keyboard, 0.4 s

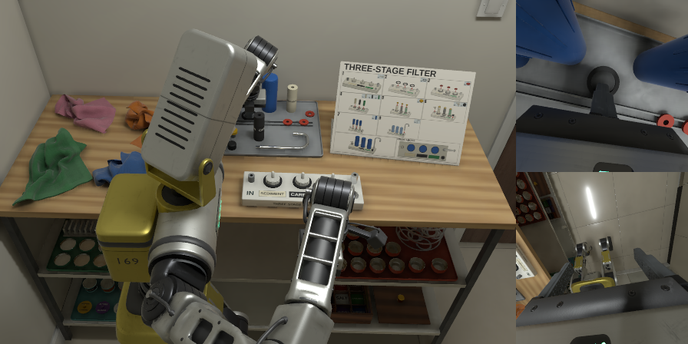R 124 769 530, 0 100 0, -1 0 -100, 110. L -17 1068 1416, -1 95 31, 100 0 2, 0. Base. Camera 1938, 1 69 72, 100 -1 0

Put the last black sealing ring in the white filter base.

L> r22 w1
